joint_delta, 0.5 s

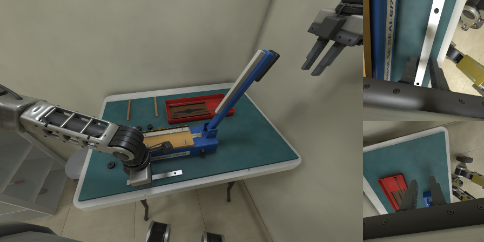R joints 120 38 -112 67 -68 96 -84, 532 -284 324, 0 0 -100, -94 -34 0, 24. L joints 79 49 -113 133 61 -69 21, 277 147 29, 3 -7 -100, -94 -34 0, 26. Torso joints 364. Base. Head 9 47. Camera 119 13 497, 67 11 -73, 16 -99 0

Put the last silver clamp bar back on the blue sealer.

L499503500501499503498486 B500500500 E499499
